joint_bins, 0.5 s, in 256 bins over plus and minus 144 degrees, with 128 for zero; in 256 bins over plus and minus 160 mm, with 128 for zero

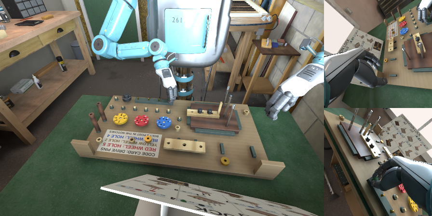R joints 34 34 -74 127 4 -77 57, 350 -51 849, 5 2 -100, 91 42 6, 8, tips 15 36 124, 24 58 125, 7 59 125. L joints 101 56 -110 85 118 -44 -40, 546 278 987, 0 0 -100, -57 82 0, 42, tips 15 -18 125, 24 -75 126, 6 -75 125. Torso joints 342. Base. Camera 925 5 1306, -74 -12 -66, -14 99 -3

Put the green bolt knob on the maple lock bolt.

130 128 128 130 130 125 128 0 127 128 129 128 127 128 128 127 127 128 128 128 128 128 128 128 112 128 128 128 128 128 128 128 128 128 128 128 128 128
